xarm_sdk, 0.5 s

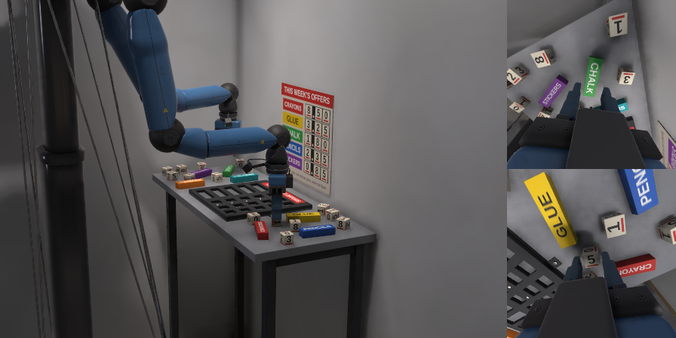R 443 -254 40, 0 0 -100, -44 -90 0, 39. L 550 347 83, 0 0 -100, 83 -55 0, 39. Base. Camera -440 -1949 663, 42 87 -25, 90 -43 1
right.set_servo_cartesian([443.1, -253.9, 40.3, -180.0, 0.0, -25.9])
right.set_gripper_position(352)
left.set_servo_cartesian([550.0, 346.7, 83.4, -180.0, -0.1, 56.4])
left.set_gripper_position(357)
base.move(0.0, 0.0, 0.0)

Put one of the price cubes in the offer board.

right.set_servo_cartesian([443.4, -253.4, 25.4, -180.0, 0.0, -25.8])
left.set_servo_cartesian([550.4, 346.9, 83.0, -180.0, -0.1, 56.4])
